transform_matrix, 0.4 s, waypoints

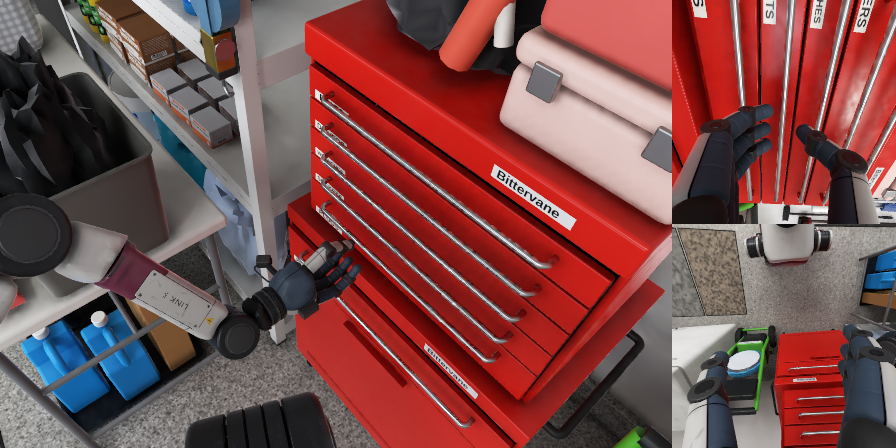R 458 -45 1168, 0 0 -100, 0 100 0, 126, tips 0 -75 145, 23 74 147, 0 74 147, -23 74 147. L 802 267 977, 100 0 0, 0 0 100, 29, tips 0 23 145, 23 -21 147, 0 -23 147, -23 -21 147. Camera 434 -119 1690, 43 48 -76, 77 -64 3
right matrix: -1.000 0.000 0.000 0.458 0.000 1.000 0.000 -0.045 0.000 0.000 -1.000 1.168; gripper: 0.126; thumb: 0.000 -0.075 0.145; index: 0.023 0.074 0.147; middle: 0.000 0.074 0.147; ring: -0.023 0.074 0.147
left matrix: 0.002 -0.001 1.000 0.802 1.000 -0.001 -0.002 0.267 0.001 1.000 0.001 0.977; gripper: 0.029; thumb: 0.000 0.023 0.145; index: 0.023 -0.021 0.147; middle: 0.000 -0.023 0.147; ring: -0.023 -0.021 0.147

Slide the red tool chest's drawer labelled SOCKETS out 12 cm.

right matrix: -1.000 0.000 -0.001 0.458 0.000 1.000 0.000 -0.045 0.001 0.000 -1.000 1.168
left matrix: 0.002 0.000 1.000 0.860 1.000 -0.002 -0.002 0.266 0.002 1.000 0.000 0.978; gripper: 0.030; thumb: 0.000 0.024 0.145; index: 0.023 -0.022 0.147; middle: 0.000 -0.024 0.147; ring: -0.023 -0.023 0.147
